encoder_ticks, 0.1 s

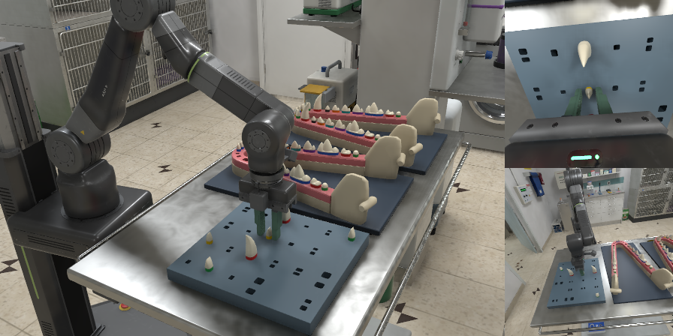R joints 1 43 78 0 60 98, 598 -78 907, -1 0 -100, 99 -16 -1, 26. Torso joints 428. Base. Camera 907 -880 1494, -35 82 -45, 93 37 -5
2065,2535,2934,2050,2727,3159,26,428,0,0,2048

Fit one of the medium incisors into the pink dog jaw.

2065,2536,2935,2050,2724,3159,0,428,0,0,2048
